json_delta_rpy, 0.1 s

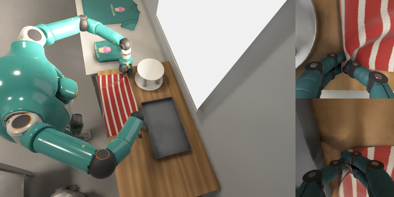R 485 -197 32, 14 18 -97, -99 1 -14, 0, tips 0 -1 144, 12 1 147, -12 4 146. L 490 195 23, -1 -17 -99, -100 1 1, 0, tips 0 4 146, 12 -3 147, -12 -6 147. Base. Camera 334 -547 1059, 21 44 -87, 96 -25 11

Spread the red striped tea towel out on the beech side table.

{"right": {"position": {"x": 1.0, "y": -0.6, "z": 0.9}, "thumb": {"thumb_x": 0.0, "thumb_y": -5.1, "thumb_z": 3.6}, "index": {"index_x": 0.0, "index_y": 4.6, "index_z": 2.9}, "middle": {"middle_x": 0.0, "middle_y": 4.4, "middle_z": 2.8}}, "left": {"position": {"x": 1.3, "y": 0.6, "z": 0.4}, "thumb": {"thumb_x": 0.0, "thumb_y": 5.2, "thumb_z": 3.8}, "index": {"index_x": 0.0, "index_y": -5.7, "index_z": 3.3}, "middle": {"middle_x": 0.0, "middle_y": -4.9, "middle_z": 2.9}}}
